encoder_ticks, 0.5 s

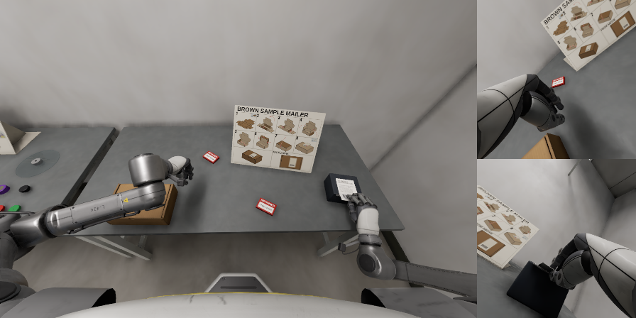R joints 5 70 -75 92 -81 -83 155, 450 -460 84, 87 -14 -47, 46 -7 88, 0, tips 17 43 133, 24 57 135, 6 57 135, -12 55 132. L joints 24 57 -54 136 19 -76 64, 501 205 153, 0 0 -100, -98 21 0, 8, tips 17 -39 134, 25 -63 136, 6 -63 135, -11 -64 131. Torso joints 827. Base. Head 0 50. Camera 131 -1 721, 64 0 -77, 0 -100 0
2109,2847,1191,3093,1127,1101,3815,0,17,43,133,24,57,135,6,57,135,-12,55,132,2326,2697,1432,3596,2259,1182,2777,8,17,-39,134,25,-63,136,6,-63,135,-11,-64,131,827,0,0,2048,2048,2616

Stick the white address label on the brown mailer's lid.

2088,2959,1195,3268,1149,1072,3756,0,17,53,130,23,50,133,6,53,134,-11,53,130,2326,2697,1432,3597,2259,1182,2777,8,16,-39,134,25,-63,135,6,-63,136,-11,-64,131,827,0,0,2048,2048,2616
